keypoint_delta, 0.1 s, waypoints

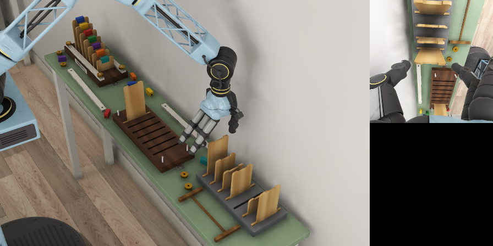R 110 1092 1268, 0 100 0, -82 0 -57, 97, tips 0 -62 176, 30 125 157, 0 59 178, -30 125 157. Base. Camera 1284, 0 63 77, 100 0 0

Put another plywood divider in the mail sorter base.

R501512501496501497504501502t500503500i500501499m500496500r500501499 B500500500
